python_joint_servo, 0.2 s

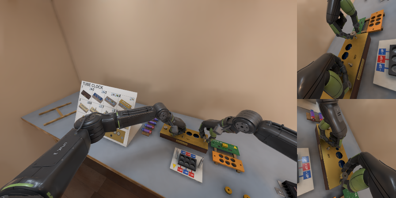R joints 77 53 -77 101 72 -59 18, 532 -191 870, -1 0 -100, 85 53 -1, 15, tips 15 30 125, 24 60 125, 6 61 126, -10 41 59, -22 41 54. L joints 77 17 -83 77 77 -51 1, 553 -54 830, 2 -3 -100, -53 85 -3, 0, tips 18 -41 101, 20 -55 102, 7 -44 71, -10 -41 63, -21 -40 57. Torso joints 335. Base. Camera 107 18 1327, 84 18 -52, 21 -98 0
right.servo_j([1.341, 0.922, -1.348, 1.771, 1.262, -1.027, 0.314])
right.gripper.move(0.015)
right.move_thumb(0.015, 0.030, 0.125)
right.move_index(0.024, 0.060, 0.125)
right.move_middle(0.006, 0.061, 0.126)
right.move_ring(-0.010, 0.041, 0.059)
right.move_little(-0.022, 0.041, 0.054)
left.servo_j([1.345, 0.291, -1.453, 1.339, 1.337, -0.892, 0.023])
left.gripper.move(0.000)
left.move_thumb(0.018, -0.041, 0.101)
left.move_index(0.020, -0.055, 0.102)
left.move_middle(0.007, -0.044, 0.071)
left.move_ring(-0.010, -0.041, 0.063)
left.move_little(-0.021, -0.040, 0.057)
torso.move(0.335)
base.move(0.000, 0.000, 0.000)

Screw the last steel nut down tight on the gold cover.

right.servo_j([1.342, 0.919, -1.348, 1.765, 1.265, -1.028, 0.311])
right.gripper.move(0.000)
right.move_thumb(0.016, 0.038, 0.123)
right.move_index(0.023, 0.057, 0.124)
right.move_middle(0.006, 0.057, 0.125)
right.move_ring(-0.010, 0.041, 0.060)
right.move_little(-0.021, 0.040, 0.053)
left.servo_j([1.320, 0.285, -1.476, 1.323, 1.328, -0.891, 0.013])
left.gripper.move(0.002)
left.move_thumb(0.018, -0.035, 0.106)
left.move_index(0.019, -0.059, 0.108)
left.move_ring(-0.010, -0.040, 0.063)
left.move_little(-0.021, -0.040, 0.058)
